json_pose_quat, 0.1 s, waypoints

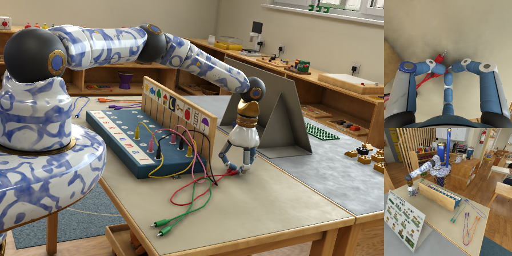R 655 -101 745, 0 0 -100, 39 -92 0, 13, tips 0 -14 128, 14 8 132, -12 7 133. Base. Camera -364 -764 1244, 73 62 -30, 67 -73 12
{"arm": {"position": [0.655, -0.101, 0.745], "rotation": [0.002, -0.980, -0.200, 0.000], "gripper": 0.013, "thumb": [0.000, -0.014, 0.128], "index": [0.014, 0.008, 0.132], "middle": [-0.012, 0.007, 0.133]}, "base": [0.000, 0.000, 0.000]}

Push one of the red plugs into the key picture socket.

{"arm": {"position": [0.656, -0.100, 0.741], "rotation": [-0.002, -0.980, -0.201, -0.003], "gripper": 0.000, "thumb": [0.000, -0.014, 0.131], "index": [0.009, 0.005, 0.129], "middle": [-0.008, 0.003, 0.130]}, "base": [0.000, 0.001, 0.000]}
